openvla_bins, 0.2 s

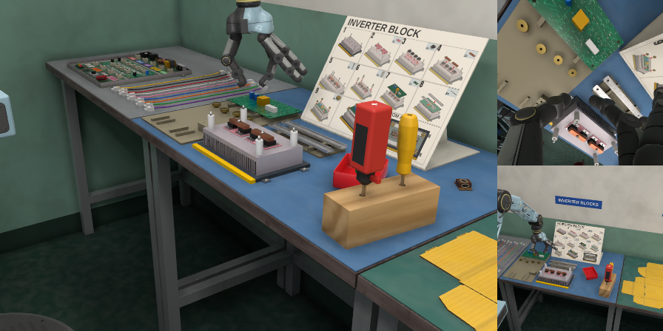R 10 -221 1351, 5 93 36, 97 3 -23, 32, tips 0 -28 176, 30 124 157, 0 26 178, -30 120 161. Base. Camera 457, 0 -92 -40

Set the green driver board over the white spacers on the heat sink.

137 114 161 128 78 112 53 128 128 128 128 128 128 128 128 128 128 127 129 128 128 128
